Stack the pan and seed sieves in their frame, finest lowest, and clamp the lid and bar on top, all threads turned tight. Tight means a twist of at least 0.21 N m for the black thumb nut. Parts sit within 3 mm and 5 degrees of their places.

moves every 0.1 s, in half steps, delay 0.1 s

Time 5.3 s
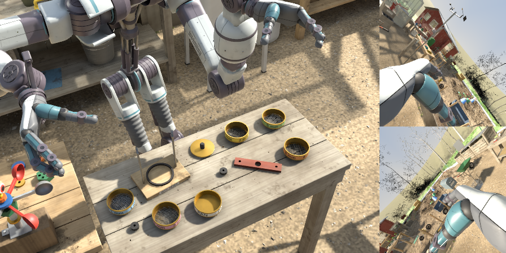C545 R427663404591519463461507408119t521486652i530630654m506630655e295674510 L559651478501514401400497499119t521514652i530370654m506370654e523753564

R538500491500498500500 L535500500 B488494495
R540498491 L533498502500496500500 B488494495
R540498491500498500500 L535498502e520494508 B487494495
R545498491 L537498501 B487493495
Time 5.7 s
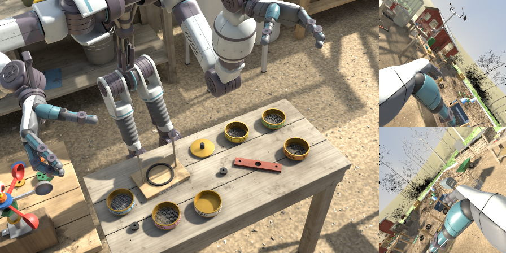C545 R427663404591519463461507408119t521486652i530630654m506630655e293676506 L559651478501515401400497498119t521514652i530370654m506370654e520753566

R547500489500498500500 L541500502500498500500 B486493494
R550500488498498499500 L542500500 B486492494
R550500488498496499500 L542498500498496499500 B485492494
R550498488 L541498502498496499500 B485492494
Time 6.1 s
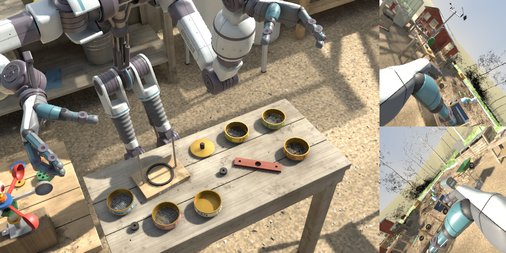C545 R428663404591519463461507408119t521486652i530630654m506630655e292679503 L559651478501514401400497498119t521514652i530370654m506370654e517752568

R550498488500498500500 L544500501500496500500 B485492493
R552498489500498500500 L546500501 B485492493
R554500487 L547498502500498500500 B484492493
R554502487500498500500 L547500502500496500500e524494510 B484492494
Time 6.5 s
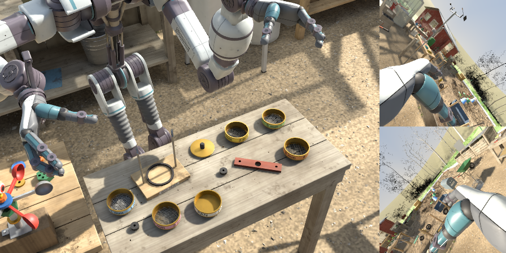C545 R427663404591519463461507408119t521486652i530630654m506630655e291681499 L559651478501515401400497499119t521514652i530370654m506370654e513750570

R554500489500496500500 L546498501 B484492494
R552498489 L546500501500496500500 B484492493
R554498487500498500500 L546500501 B483492493
R554500487500498500500 L546500501498496499500 B484491493
